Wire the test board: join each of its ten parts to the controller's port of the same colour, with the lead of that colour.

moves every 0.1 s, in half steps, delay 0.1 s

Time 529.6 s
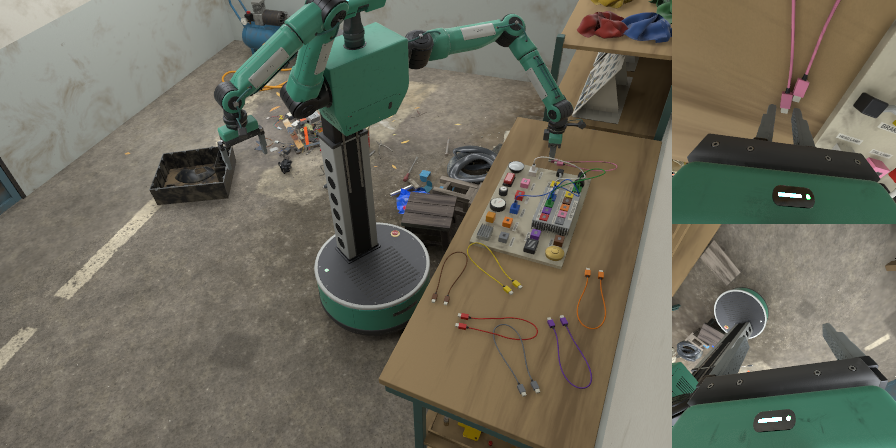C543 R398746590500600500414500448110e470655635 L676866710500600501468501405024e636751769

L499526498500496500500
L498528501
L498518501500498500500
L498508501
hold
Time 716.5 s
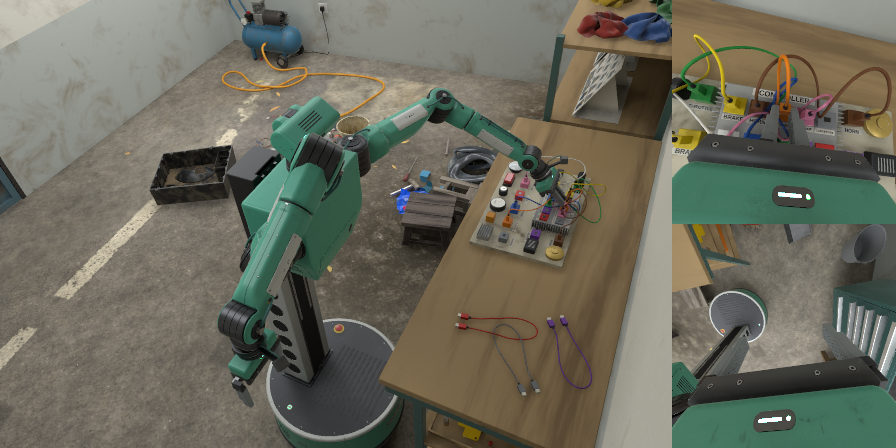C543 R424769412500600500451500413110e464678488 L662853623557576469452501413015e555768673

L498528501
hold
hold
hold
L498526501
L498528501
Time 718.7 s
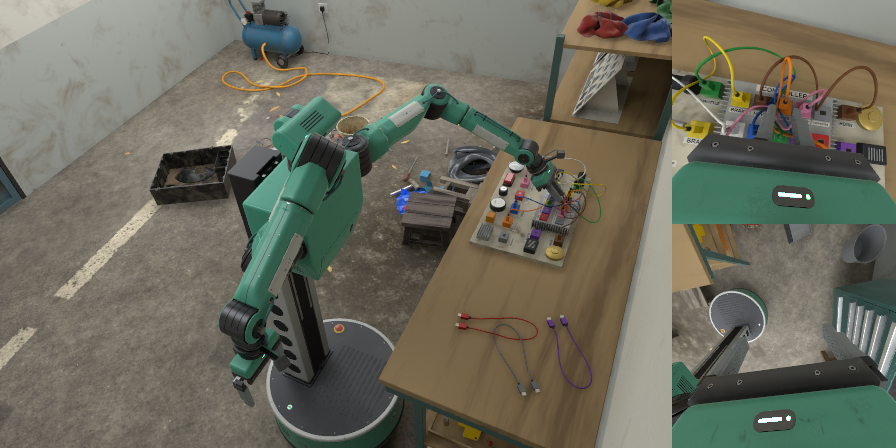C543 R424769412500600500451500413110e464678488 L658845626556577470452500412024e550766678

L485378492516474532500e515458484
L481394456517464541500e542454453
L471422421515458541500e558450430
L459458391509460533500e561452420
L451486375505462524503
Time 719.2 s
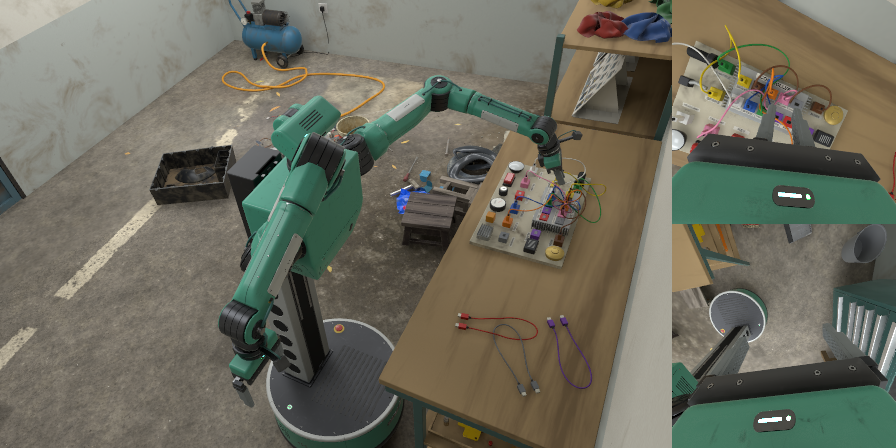C543 R424769412500600500451500413110e464677487 L652820615536593492478501402024e554755673

L446502368502464519500
L445502367501466517500
L448502368499466516500e546478407
L450502367499466516500e543478400
L450502367497466517500e540484394
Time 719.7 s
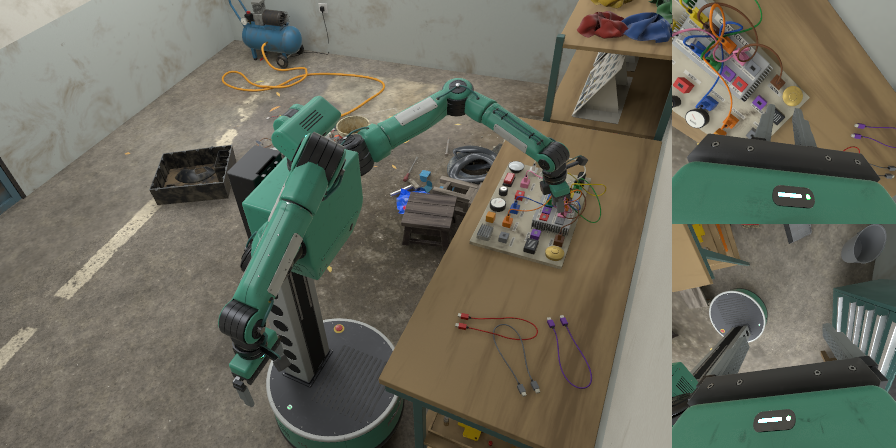C543 R424769412500600500451500413110e464677488 L639821581521598503510501401027e567748651

L450502367497466517500e534494395
L449502369494468516500e530500395
L449502369494468516500e523506396
L451500370492466515500e519508396
L451502370492466515500e513510396
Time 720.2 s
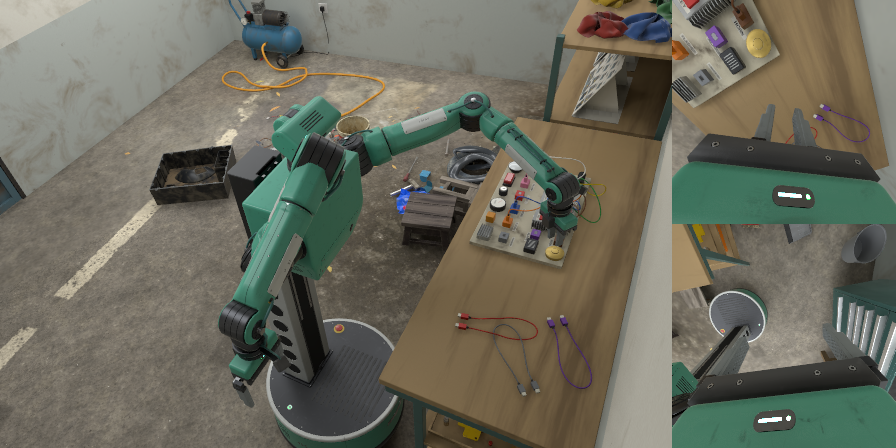C543 R424769412500600500451500413110e464677488 L626822546505600504540501408027e575746624

L451502370491466513500e508512396
L450504371491466513500e503516399
L451502370488466512500e499520401
L452502372488466512500e494522403
L452502372487466511500e489524408
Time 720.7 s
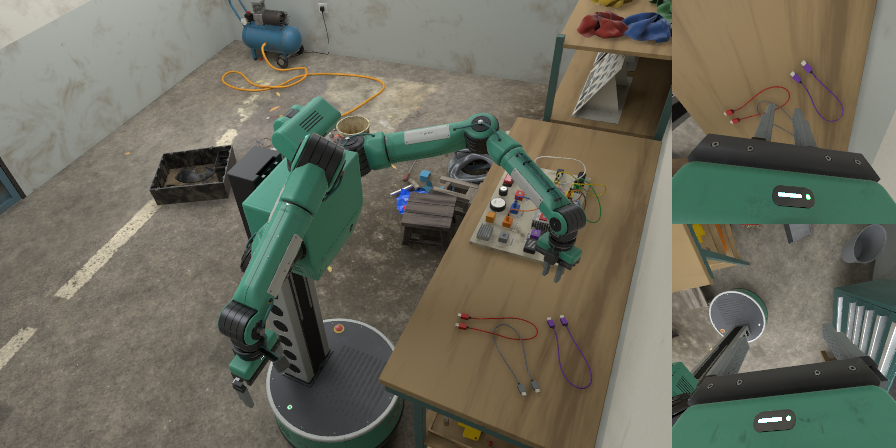C543 R424769412500600500451500413110e464677488 L614823511493600495567501426027e576748598

L452502372487468511503e484526406
L452502372485468510500e480524407
L452504372485466510500
L453506374484464508500
L455516378479466508500
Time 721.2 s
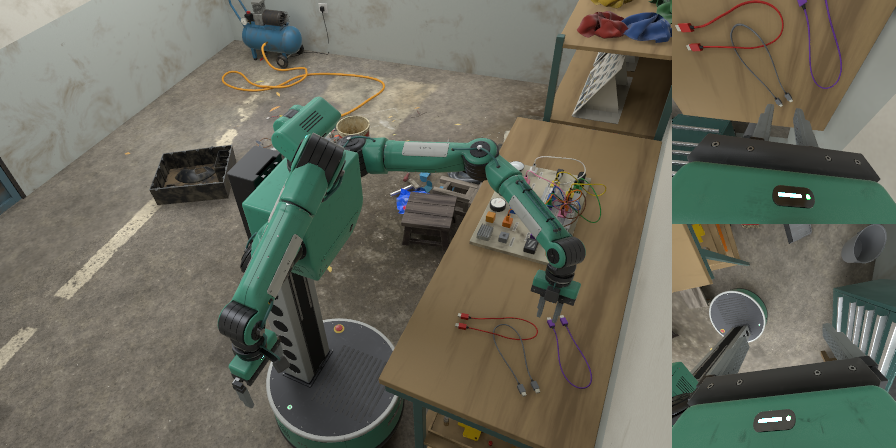C543 R424769412500600500451500413110e464677488 L601825476487597480586502450030e572754574

L461544395469466510500e485552454
L470580419458466514500e500574496
L486606458451472514500e514598538
L497618488449478513500e517618558
L503612505452482510500e509622560
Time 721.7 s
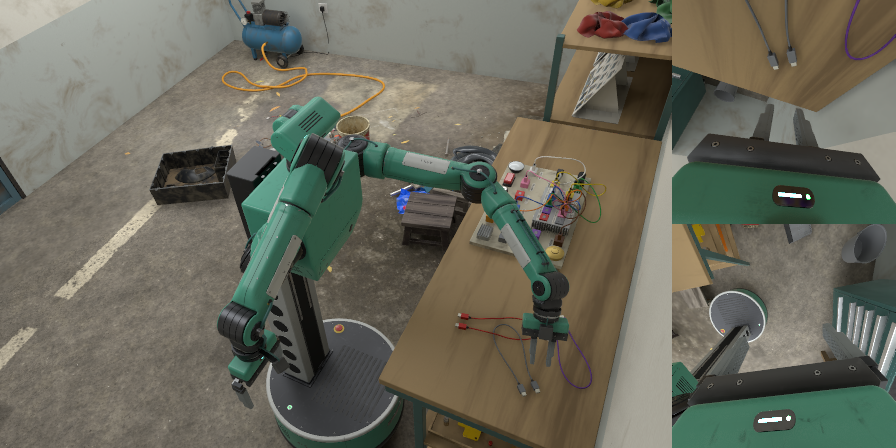C543 R424769412500600500451500413110e464677488 L593843454486583447597501476030e569770567

L502598508459486506500
L501576506468488502500
L501556506477492502500
L500526504487496500500
L500510504
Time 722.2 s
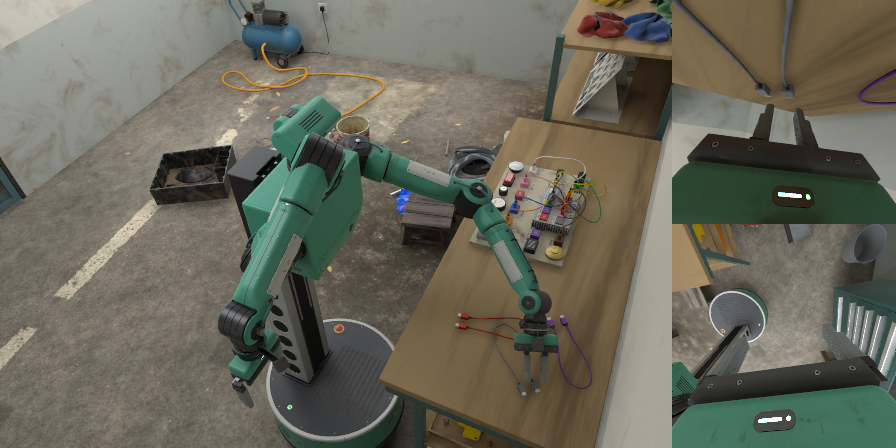C543 R424769412500600500451500413110e464677488 L593865455489563423599501486030e569796579

hold
L499498503500500500500
L499500503
L499512503
L498524501
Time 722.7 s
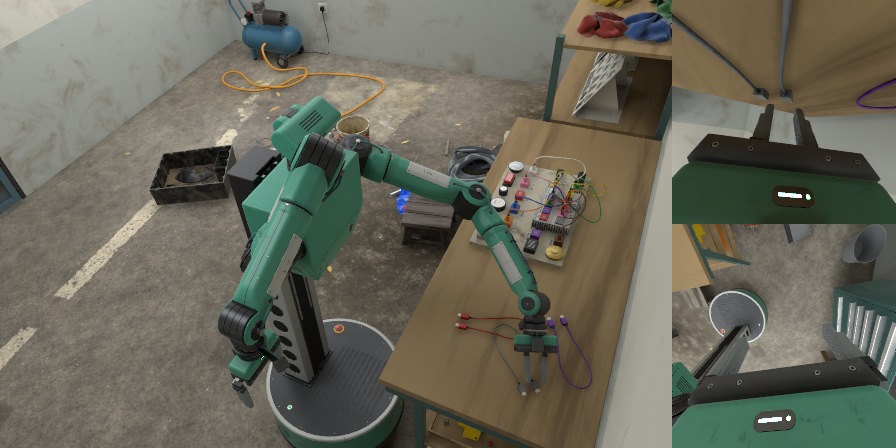C543 R424769412500600500451500413110e464677488 L593866455489562423599500487030e568799580

L498524501
L498518501
L496508502
hold
hold
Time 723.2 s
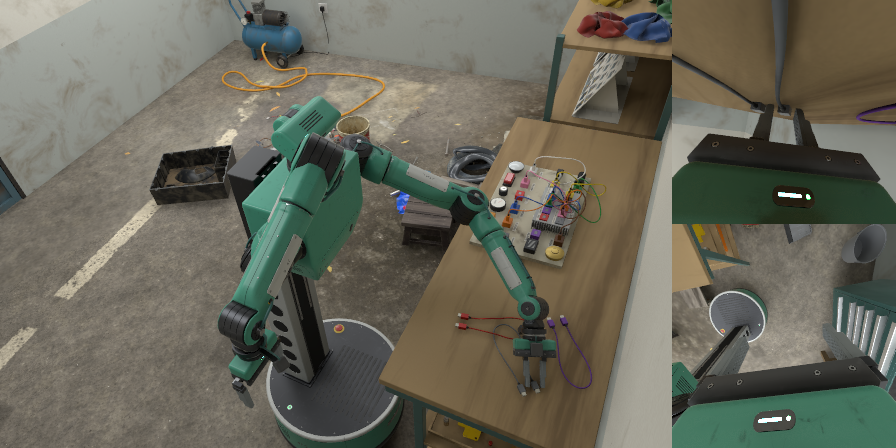C543 R424769412500600500451500413110e464677488 L593871455489562423599500486030e566803579

L499498503500500500470
hold
hold
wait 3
L496492502
L496482502502502499500
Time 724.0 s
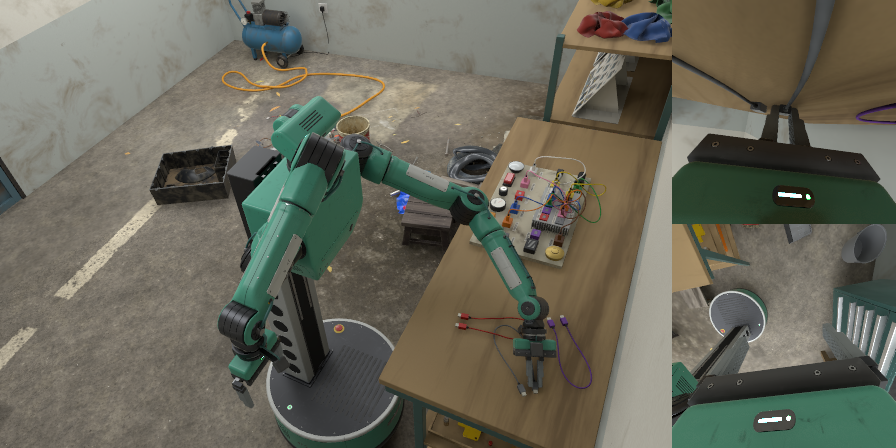C543 R424769412500600500451500413110e464677488 L593871455489562423599500486015e566803579

L498464505504506500500
L494448512508510498500
L488430521512516497500e525436510
L484414532516520497500
L478402546522526496500
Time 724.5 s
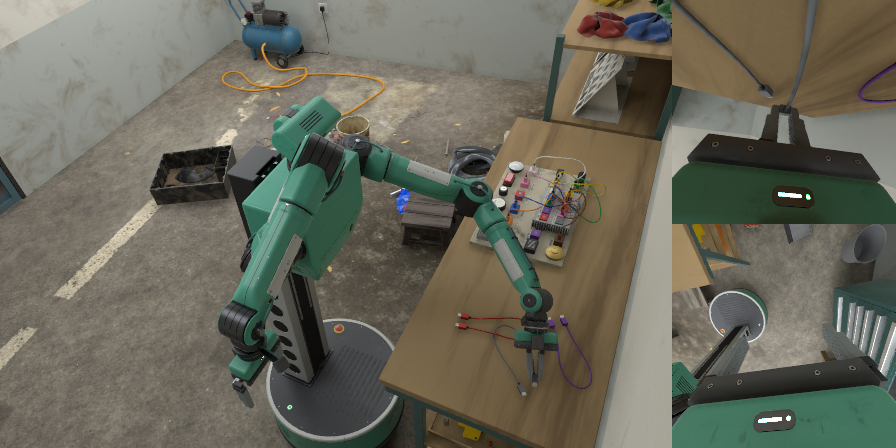C543 R424769412500600500451500413110e464677488 L592861457485567427598500480015e570794581

L473398559525532492500
L467394569526536490500e519406526
L464394577528538489500e514402524
L461394581529538486500
L459396582530540484500
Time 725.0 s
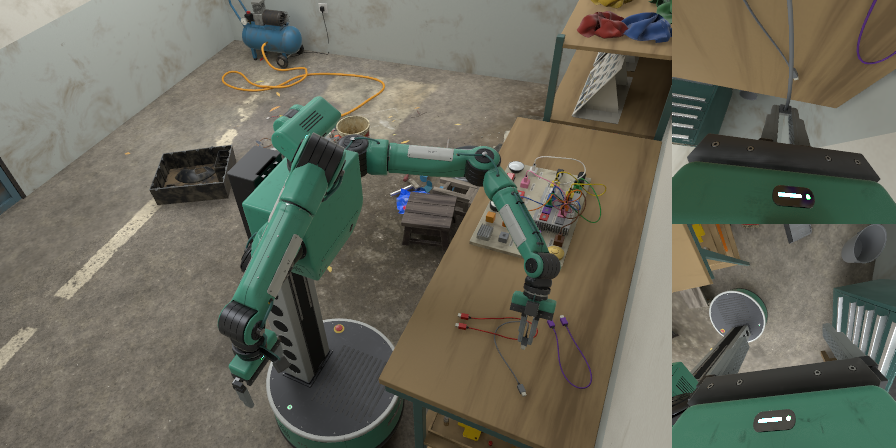C543 R424769412500600500451500413110e464677488 L585835472473582449588500453015e576768589

L461396581530542479500
L463394580529544477500e491410513
L466392574526546475500e485406510
L469386566525546473500e480410505
L474380552524544471500e475412499
